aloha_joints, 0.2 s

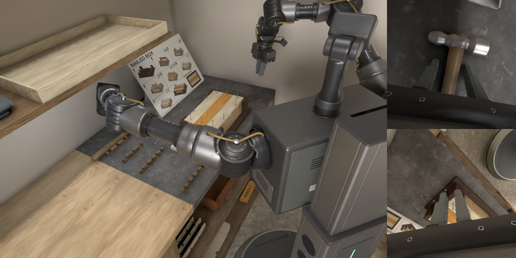R joints 127 10 -108 83 -77 34 67, 561 -87 1001, 8 7 -99, -99 -11 -9, 14. L joints 104 49 -124 51 -54 42 -127, 651 520 816, 28 -37 -88, -78 -63 1, 46. Torso joints 569. Base. Camera -435 490 1589, 76 -19 -62, -30 -95 -9
[1.817, 0.860, -2.164, 0.892, -0.946, 0.725, -2.215, 0.41, 2.209, 0.170, -1.892, 1.455, -1.351, 0.587, 1.164, 0.12, 0.569, 0.000, 0.000, 0.000]

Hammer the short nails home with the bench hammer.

[1.817, 0.856, -2.166, 0.885, -0.946, 0.730, -2.216, 0.05, 2.209, 0.170, -1.892, 1.455, -1.351, 0.586, 1.164, 0.12, 0.569, 0.000, 0.000, 0.000]
